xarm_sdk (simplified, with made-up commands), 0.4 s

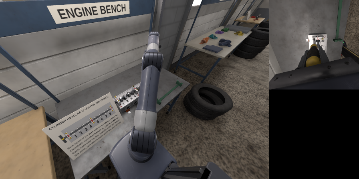R 462 -473 326, 0 0 -100, -97 -22 0, 32. Base. Head -40 48. Camera 1 101 778, 51 -43 -74, -65 -76 0
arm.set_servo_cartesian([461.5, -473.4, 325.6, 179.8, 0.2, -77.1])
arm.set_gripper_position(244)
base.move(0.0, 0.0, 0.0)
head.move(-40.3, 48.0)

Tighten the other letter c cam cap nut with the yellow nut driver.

arm.set_servo_cartesian([461.9, -473.4, 325.7, 180.0, 0.0, -132.8])
arm.set_gripper_position(0)
base.move(0.0, 0.2, 0.0)
head.move(-40.2, 48.0)
